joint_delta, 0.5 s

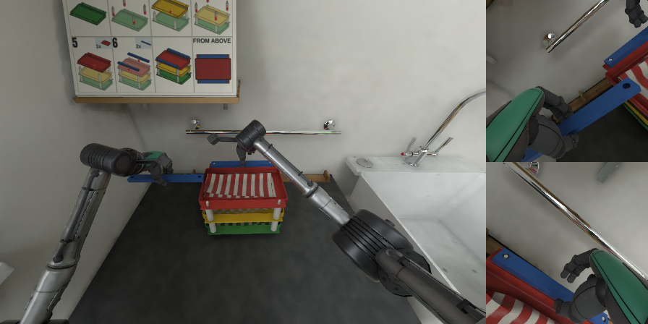R joints 57 7 -46 80 12 -78 43, 635 3 207, 13 2 -99, 99 3 13, 35, tips 15 22 124, 24 71 125, 7 72 126, -10 41 66, -21 39 60. L joints 21 26 -3 120 22 -87 15, 525 258 216, 14 -1 -99, -99 1 -14, 19, tips 15 -28 124, 24 -62 126, 6 -63 125, -10 -43 56, -22 -42 51. Torso joints 270. Base. Head 0 33. Camera 132 0 595, 78 0 -62, 0 -100 0

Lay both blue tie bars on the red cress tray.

R504512513531511471491499t500500500i500500500m500500500l500500500 L498497495507494496505485t503485496i498511496m500503499r500500500l500500500 B500500500
